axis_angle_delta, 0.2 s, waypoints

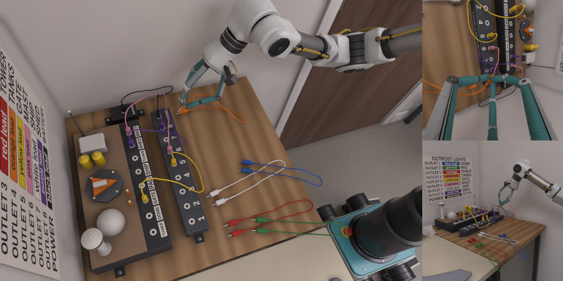R 629 -450 148, 54 0 -84, 68 -58 44, 4, tips 0 -12 198, 3 1 198, -9 5 199. Base. Camera 756 39 802, -20 -47 -86, -95 32 5

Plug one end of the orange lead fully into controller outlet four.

position: 1.2 3.5 0.0; rotation: -0.39 0.10 0.92 28.4; gripper: 0.0; thumb: 0.0 1.1 -0.3; index: -0.3 -0.2 -0.1; middle: 1.1 -1.3 -0.6
base: 0.0 0.0 0.0
